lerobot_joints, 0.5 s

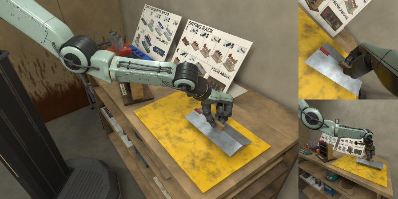R joints -1 41 45 22 -53 -57, 819 73 79, 15 -15 -98, 71 71 0, 9, tips 20 41 149, 30 69 150, 8 69 149, -14 50 69. Torso joints 760. Base. Camera 775 -545 656, -25 75 -61, 96 25 -9
{"j1.pos": -0.6, "j2.pos": 40.7, "j3.pos": 45.0, "j4.pos": 22.4, "j5.pos": -52.7, "j6.pos": -56.9, "grip.pos": 8, "thumb_x.pos": 19.5, "thumb_y.pos": 40.6, "thumb_z.pos": 148.6, "index_x.pos": 30.4, "index_y.pos": 68.6, "index_z.pos": 150.1, "middle_x.pos": 7.7, "middle_y.pos": 69.1, "middle_z.pos": 149.5, "ring_x.pos": -13.5, "ring_y.pos": 50.0, "ring_z.pos": 69.3, "t1.pos": 759.7, "forward.pos": 0.0, "left.pos": 0.0, "turn_left.pos": 0.0}

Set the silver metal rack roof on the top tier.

{"j1.pos": -3.2, "j2.pos": 32.7, "j3.pos": 71.7, "j4.pos": 17.2, "j5.pos": -69.6, "j6.pos": -46.8, "grip.pos": 0, "thumb_x.pos": 20.8, "thumb_y.pos": 54.5, "thumb_z.pos": 144.5, "index_x.pos": 29.7, "index_y.pos": 61.1, "index_z.pos": 148.2, "middle_x.pos": 7.3, "middle_y.pos": 62.8, "middle_z.pos": 146.7, "ring_x.pos": -13.5, "ring_y.pos": 50.6, "ring_z.pos": 67.8, "t1.pos": 759.9, "forward.pos": 0.2, "left.pos": 0.0, "turn_left.pos": 0.0}
